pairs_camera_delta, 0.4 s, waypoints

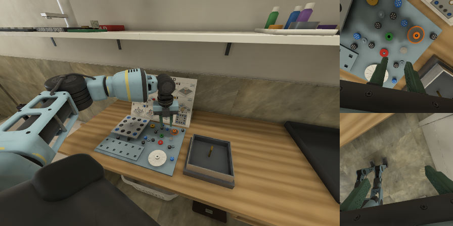R 448 224 38, 0 81 59, 85 31 -43, 110. L -18 55 591, 1 81 58, 100 -3 3, 34. Base. Head 32 36. Camera 519, 0 -81 -59

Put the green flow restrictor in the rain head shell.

R: position x=+0 y=+0 z=+0 | L: position x=-17 y=+4 z=+28 rotation rx=+0.1 ry=-0.5 rz=-0.4
